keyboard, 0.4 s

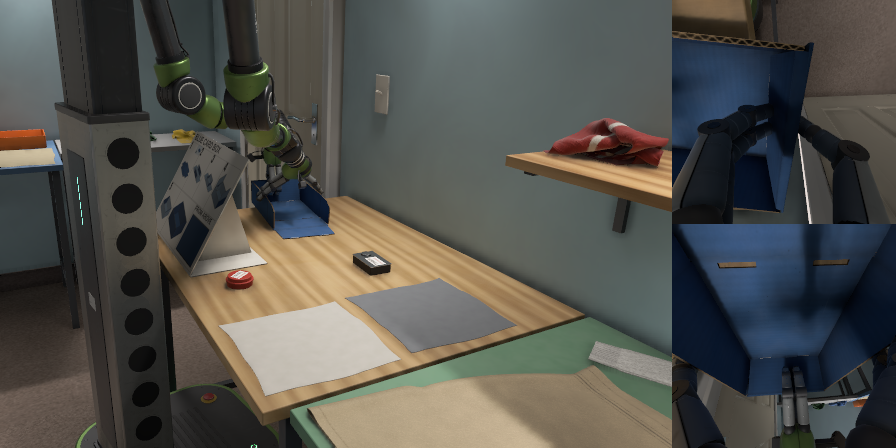R -131 479 1699, -21 88 42, -91 -2 -42, 126, tips 0 -101 128, 12 103 128, -12 96 133. L -199 497 1836, 1 100 -4, -35 4 94, 18, tips 0 17 144, 12 -18 146, -12 -18 146. Base. Camera 537, 1 32 95, 100 -3 0

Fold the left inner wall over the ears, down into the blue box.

L> a1 w3 i1 x15 thumb 0 -3 -1 index 0 3 -1 middle 0 2 -1
